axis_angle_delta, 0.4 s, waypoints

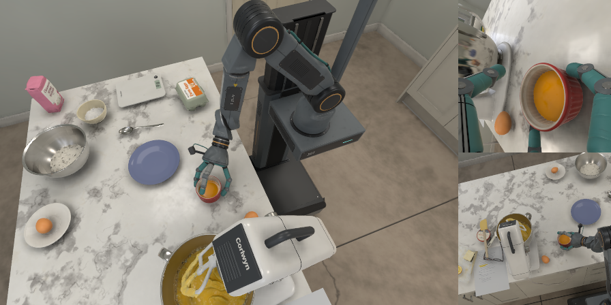R 215 -495 48, 66 -55 -51, -39 32 -86, 97, tips 0 -54 147, 50 28 147, -51 29 147. Camera 554 -512 813, -50 15 -85, 33 94 -3

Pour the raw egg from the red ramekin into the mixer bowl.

position: 0.0 0.0 0.0; gripper: 7.2; thumb: 0.0 0.8 0.0; index: -1.5 -0.8 0.0; middle: 1.5 -0.8 -0.1
